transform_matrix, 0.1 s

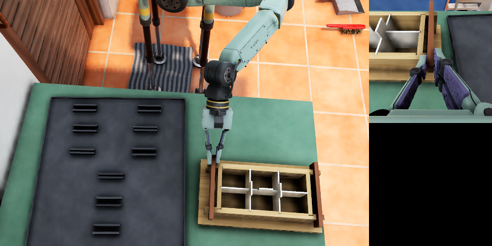R 805 163 109, 78 2 -62, 1 -100 -1, 11. Base. Camera 1089 78 1048, -38 -1 -93, -7 100 2
matrix: 0.620 0.011 0.784 0.805 -0.002 -1.000 0.015 0.163 0.784 -0.011 -0.620 0.109; gripper: 0.011
base: 0.000 0.000 0.000

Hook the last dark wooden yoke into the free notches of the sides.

matrix: 0.619 0.010 0.785 0.805 -0.002 -1.000 0.015 0.163 0.785 -0.011 -0.619 0.105; gripper: 0.000
